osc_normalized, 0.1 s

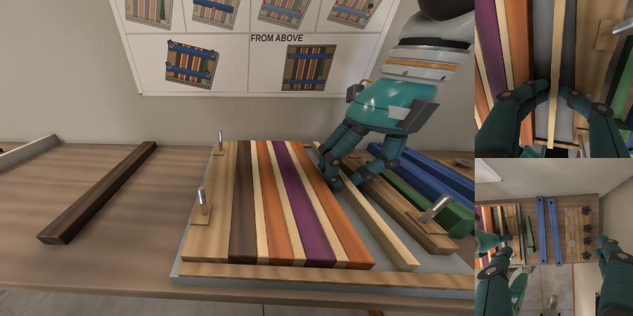R 435 -354 254, 25 3 -97, 10 -99 0, 126, tips 0 -75 146, 12 74 147, -12 74 147. L 422 -133 40, 0 11 -99, 12 -99 -11, 17, tips 0 17 145, 12 -17 147, -12 -16 147. Base. Head 9 33. Camera 196 14 210, 83 13 -55, 15 -99 0

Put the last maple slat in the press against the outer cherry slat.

[0.000, 0.000, 0.000, 0.000, 0.000, 0.000, -1.00, 0.000, 0.000, 0.000, 0.000, 0.000, 0.000, 0.000, 0.000, 0.000, 0.002, -0.001, 0.006, 0.102, 0.010, 0.000, 0.74, 0.000, 0.000, 0.000, 0.000, 0.000, 0.000, 0.000, 0.000, 0.000, 0.000, 0.000, 0.000, 0.000, 0.000]
